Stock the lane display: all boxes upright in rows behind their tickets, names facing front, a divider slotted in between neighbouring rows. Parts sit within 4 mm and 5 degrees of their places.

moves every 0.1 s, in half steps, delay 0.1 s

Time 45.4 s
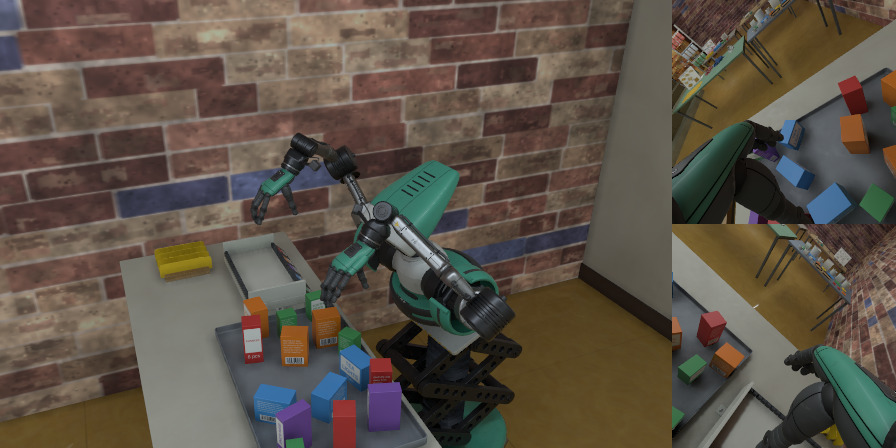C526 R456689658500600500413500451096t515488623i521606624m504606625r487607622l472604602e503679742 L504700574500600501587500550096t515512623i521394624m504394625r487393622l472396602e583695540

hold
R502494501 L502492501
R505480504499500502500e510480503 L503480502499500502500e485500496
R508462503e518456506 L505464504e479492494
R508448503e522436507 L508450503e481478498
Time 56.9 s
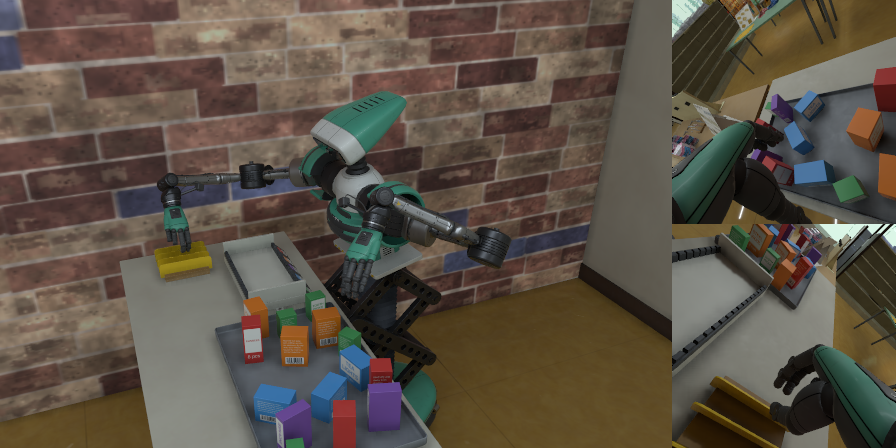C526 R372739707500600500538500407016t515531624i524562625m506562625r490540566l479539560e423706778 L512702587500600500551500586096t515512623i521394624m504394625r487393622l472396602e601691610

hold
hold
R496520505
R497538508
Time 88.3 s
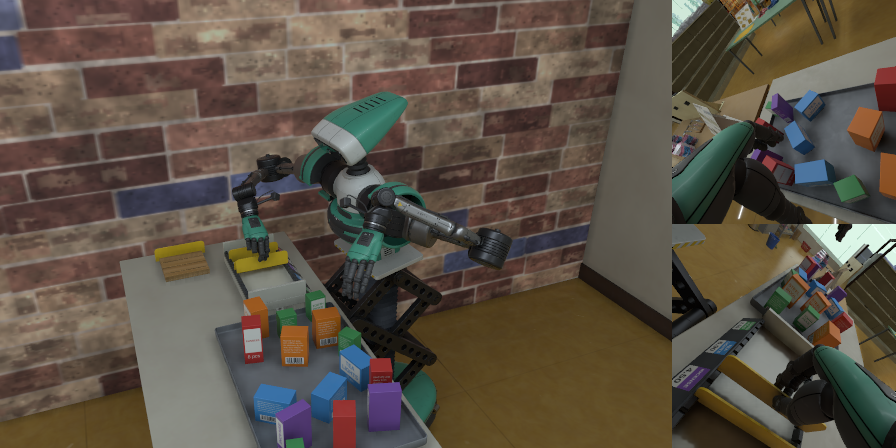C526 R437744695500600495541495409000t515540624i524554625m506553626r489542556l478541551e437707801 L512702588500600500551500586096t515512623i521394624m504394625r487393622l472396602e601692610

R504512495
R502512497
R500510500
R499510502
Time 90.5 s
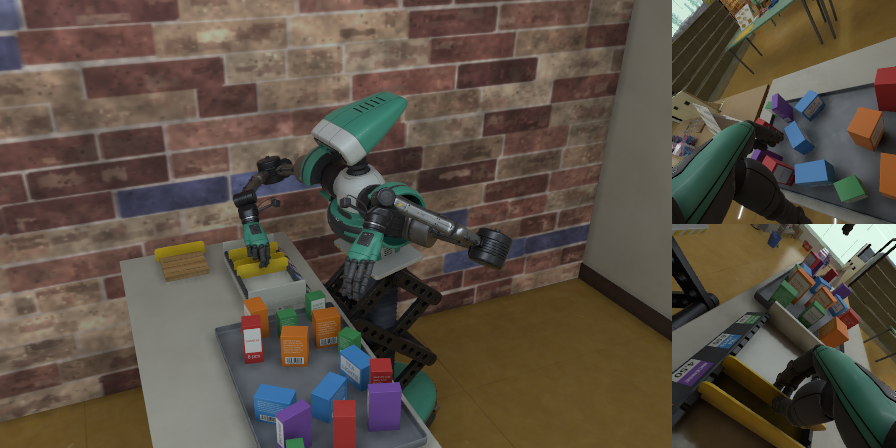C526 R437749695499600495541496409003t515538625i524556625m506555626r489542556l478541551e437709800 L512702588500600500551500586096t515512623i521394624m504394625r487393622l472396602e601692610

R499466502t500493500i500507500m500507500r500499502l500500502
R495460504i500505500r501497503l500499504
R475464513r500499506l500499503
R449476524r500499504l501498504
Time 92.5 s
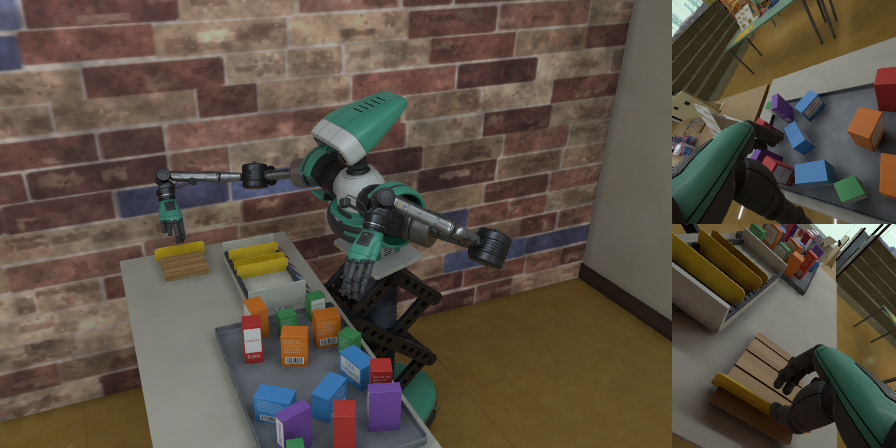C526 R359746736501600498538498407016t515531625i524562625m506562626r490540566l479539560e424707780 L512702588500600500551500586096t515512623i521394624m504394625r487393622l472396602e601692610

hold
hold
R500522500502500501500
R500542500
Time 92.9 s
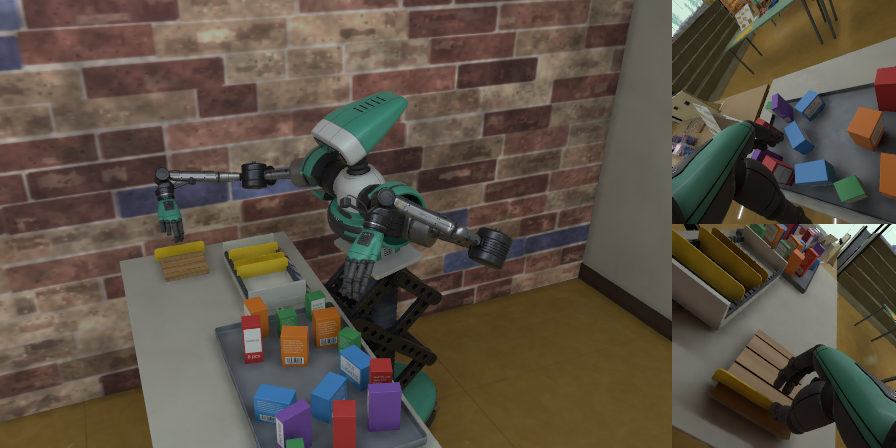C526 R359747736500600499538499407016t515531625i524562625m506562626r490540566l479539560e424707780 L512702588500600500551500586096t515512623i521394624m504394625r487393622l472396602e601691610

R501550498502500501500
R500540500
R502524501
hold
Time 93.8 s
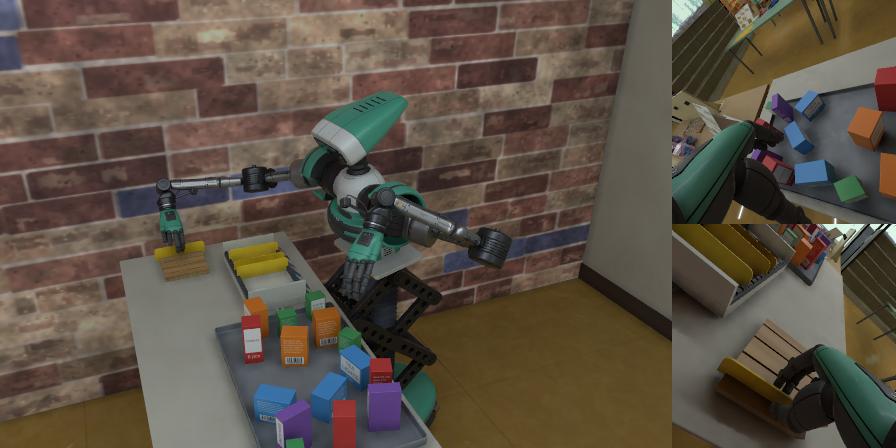C526 R359756736500600500538500407010t515534625i524559626m506559626r490540566l479539560e425710780 L512702588500600500551500586096t515512623i521394624m504394625r487393622l472396602e601691610

Rt500506500i500495500m500494500
Rt500506500i500495500m500494500
Rt500506500i500494500
Rt500505498i500499499m500498498
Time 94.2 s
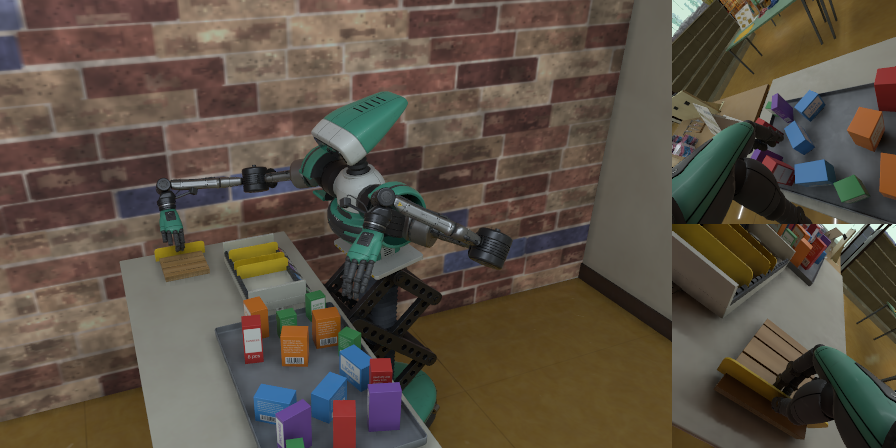C526 R359756736500600500538500407000t515539626i524554626m507554627r490540566l479539560e425710780 L512702588500600500551500586096t515512623i521394624m504394625r487393622l472396602e601691610

Rt501509496i499498498m499496497r500500498l500500498
Rt501511496i499497498m499495497r500500497
Rr500500497l501500497
R500494500r500500497
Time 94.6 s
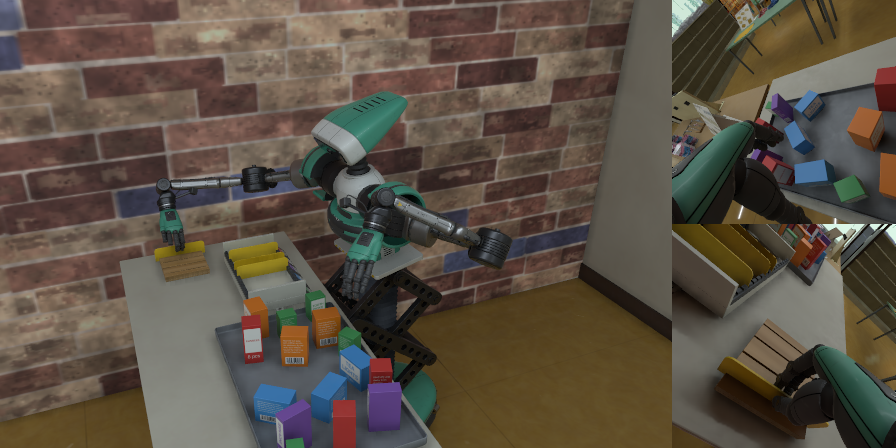C526 R359756736500600500538500407000t515540625i524554625m506554626r490540563l479539558e425710780 L512702588500600500551500586096t515512623i521394624m504394625r487393622l472396602e601692610

R501476498i499496498m500494497r500500497l501501497
R506452495
R527432481r500500497l500500498
R549424465498500499500l500500498e514484541
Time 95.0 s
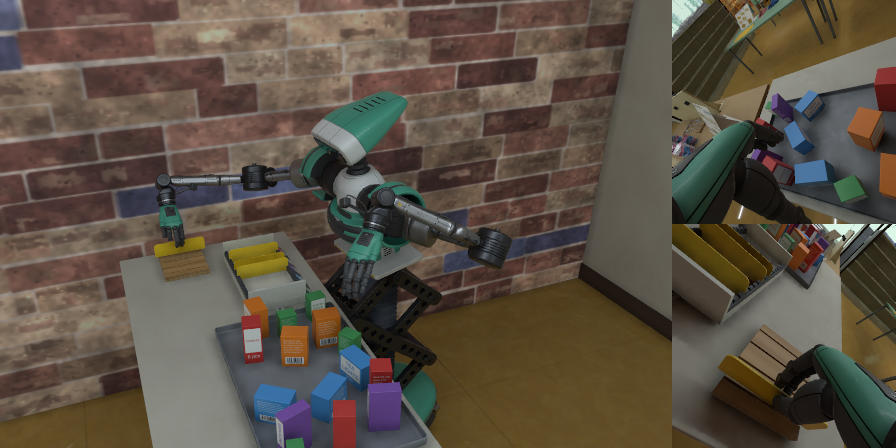C526 R360748734500600500538500407000t515540625i524554625m507554626r490540560l479540555e425708782 L512702588500600500551500586096t515512623i521394624m504394625r487393622l472396602e601691610

R565420454r500501497l500500498
R570420450
R572442449498500499500l500501498
R573470447497500498500
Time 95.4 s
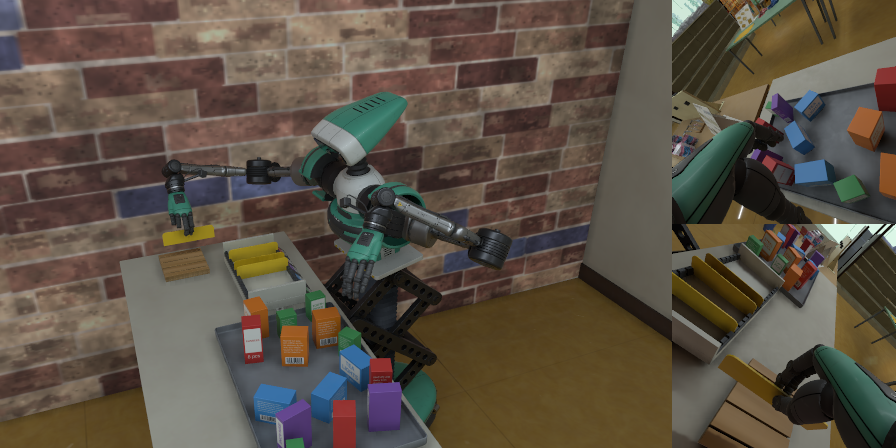C526 R374733725499600500538500407000t515540625i524554625m507554626r490541557l479540552e428705789 L512702588500600500551500586096t515512623i521394624m504394625r487393622l472396602e601692610

R587490438r500501499
R603496427497500498500
R613498420497500498500e514500521
R616498417r499502499l500501500
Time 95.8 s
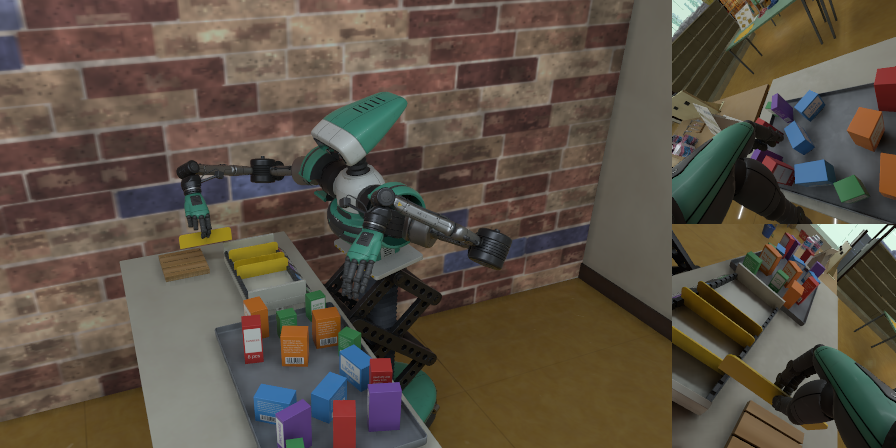C526 R393731710500600499538499407000t515540625i524554625m507554626r490542556l478541551e431706794 L512702588500600500551500586096t515512623i521394624m504394625r487393622l472396602e601692610

R616498417497502498500
R613500417
R612500419494500498500
R610500421
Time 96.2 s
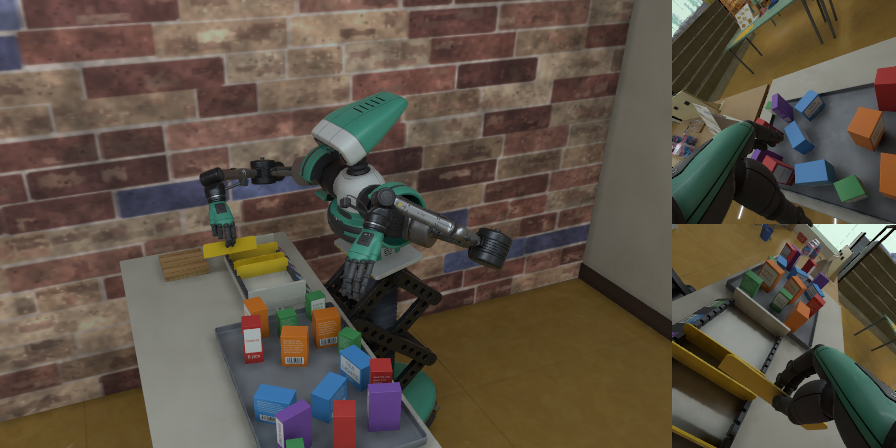C526 R416731694501600497537497407000t515540625i524554625m507554626r490543556l478542551e430708791 L512702588500600500551500586096t515512623i521394624m504394625r487393622l472396602e601692610

R600508428
R588520437497500498500e485520461
R584536439e489524459
R583546440
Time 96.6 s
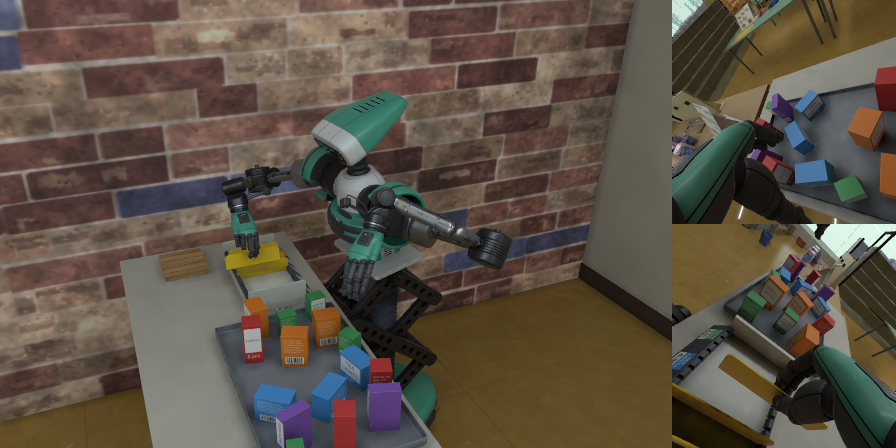C526 R435736680502600496537495407000t515540625i524555625m507554626r490543556l478542551e427713783 L512702588500600500551500586096t515512623i521394624m504394625r487393622l472396602e601692610

R572542449
R552532464497500500500
R526516482
R509506494
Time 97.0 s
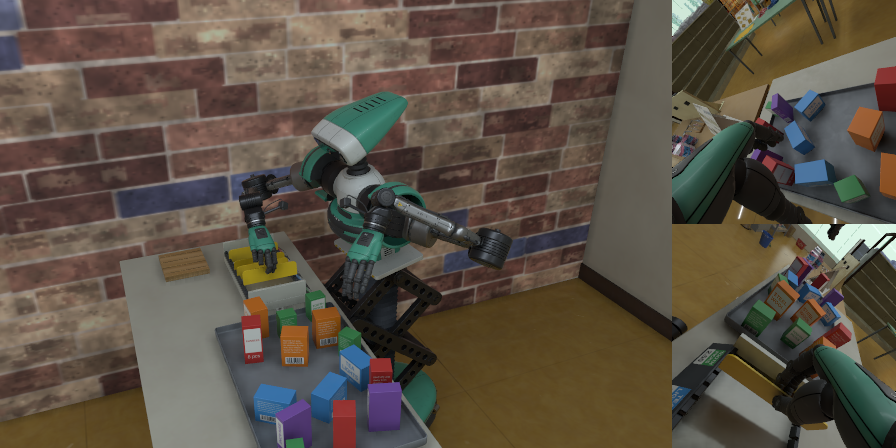C526 R446742672502600495537495407000t515540625i524555625m507554626r490543556l478542551e426718776 L512702588500600500551500586096t515512623i521394624m504394625r487393622l472396602e601692610

hold
hold
R496506505500496500500
R496512509499492502500
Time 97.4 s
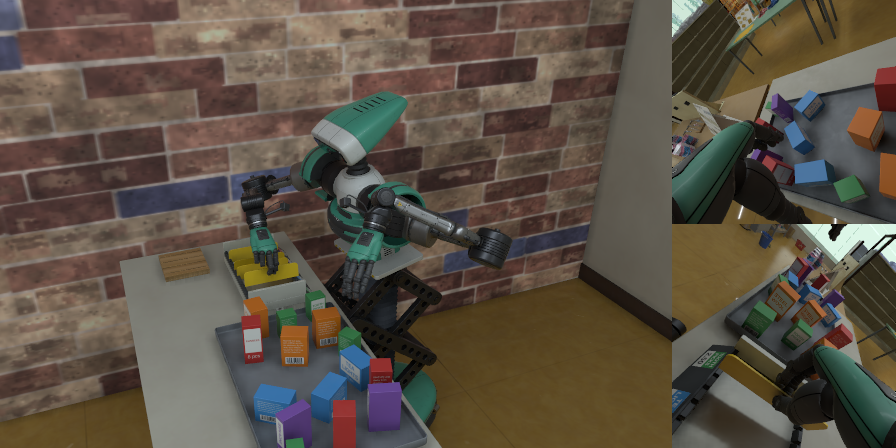C526 R446743672502600495538494408000t515540625i524555625m507554626r490543556l478542551e426718776 L512702588500600500551500586096t515512623i521394624m504394625r487393622l472396602e601692610

R497510508
hold
R500500500502498501500
hold
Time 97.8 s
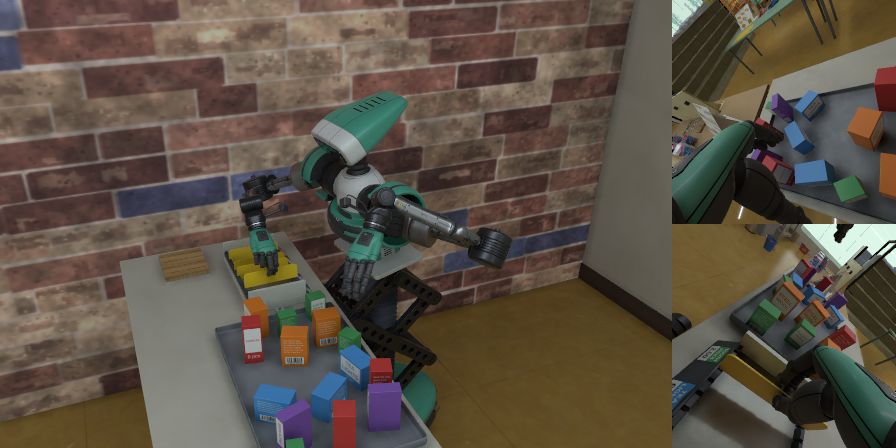C526 R446744673501600494541494409000t515540625i524555625m507554626r490543556l478542551e427719777 L512702588500600500551500586096t515512623i521394624m504394625r487393622l472396602e601692610

hold
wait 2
R501502498502502501500
R502506494505502504500
R503508492506502505500
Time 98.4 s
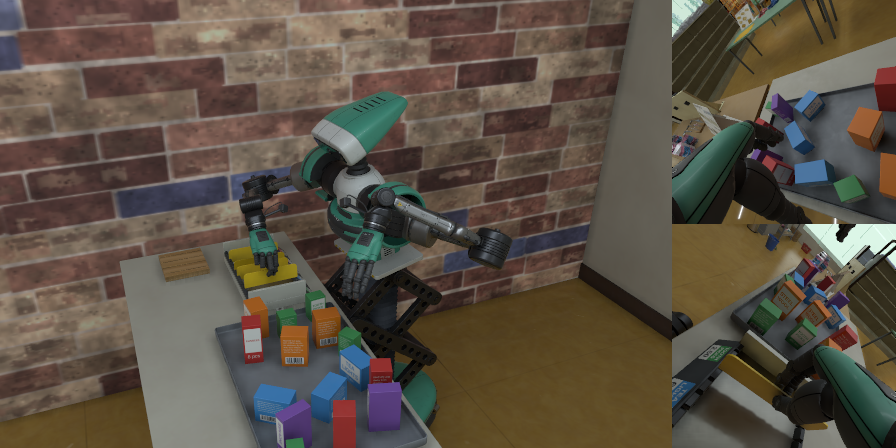C526 R446744673501600495541495409000t515540625i524555625m507554626r490543556l478542551e427719776 L512702588500600500551500586096t515512623i521394624m504394625r487393622l472396602e601692610

R503510492
R502512497
R500512500
R500512503
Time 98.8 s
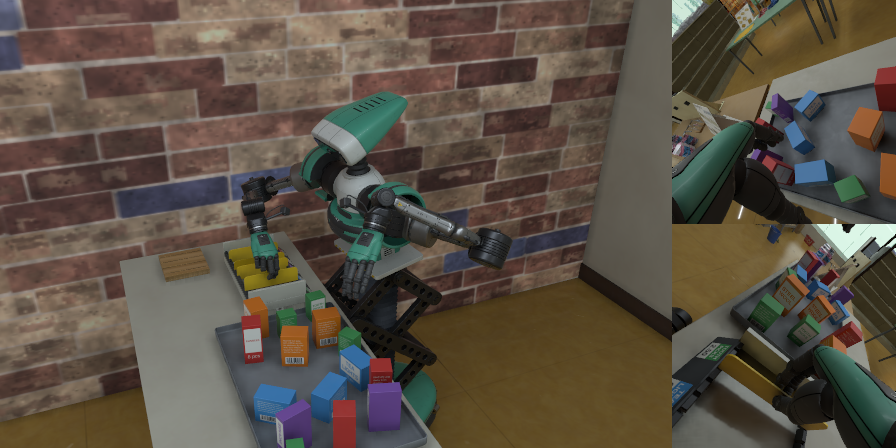C526 R446747671499600498540499408000t515540625i524555625m507554626r490543556l478542551e426720774 L512702588500600500551500586096t515512623i521394624m504394625r487393622l472396602e601692610

R499512502
R499510502
R499510502
R500512500
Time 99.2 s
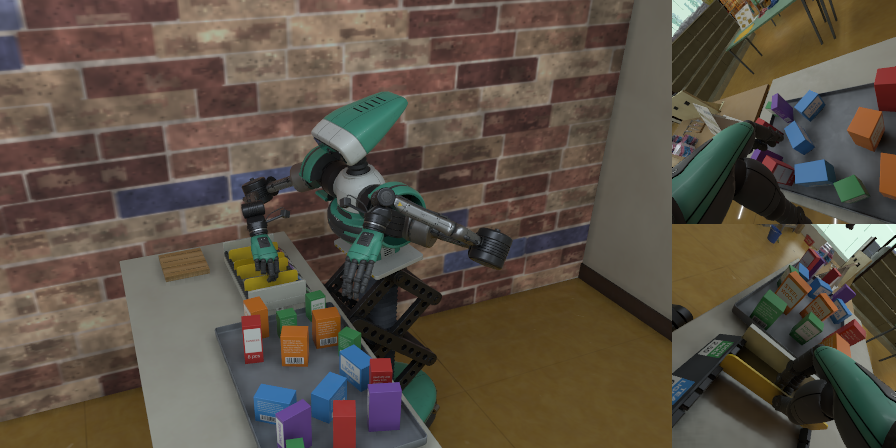C526 R446749672499600498540499408000t515540625i524555625m507554626r490543556l478542551e427720775 L512702588500600500551500586096t515512623i521394624m504394625r487393622l472396602e601692610

R500512500
R500510500
hold
R500498500
